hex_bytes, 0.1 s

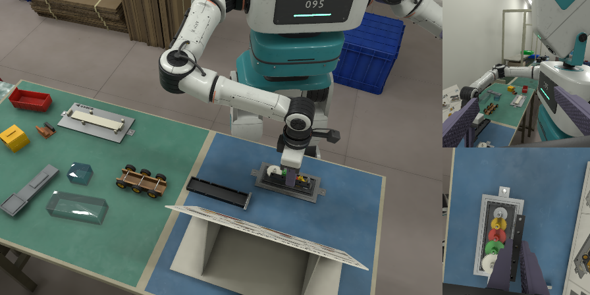R 199 900 584, 7 100 -3, -33 0 -94, 13. L 500 500 782, -100 10 3, 1 -20 98, 128. Camera 982, 0 79 61, 100 -1 0

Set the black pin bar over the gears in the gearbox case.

800800800800800800FFF800800800800800800000
